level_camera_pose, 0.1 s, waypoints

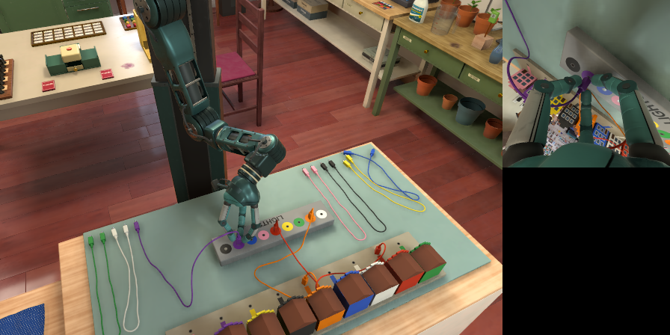R -31 795 560, -8 85 -53, 90 28 32, 19, tips 0 -17 152, 16 9 153, -16 9 153. Base. Camera 1708, 0 70 72, 100 0 0
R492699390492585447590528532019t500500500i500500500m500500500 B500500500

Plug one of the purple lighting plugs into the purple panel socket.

R492699390492585447590528532013t500503500i497498500m502498500
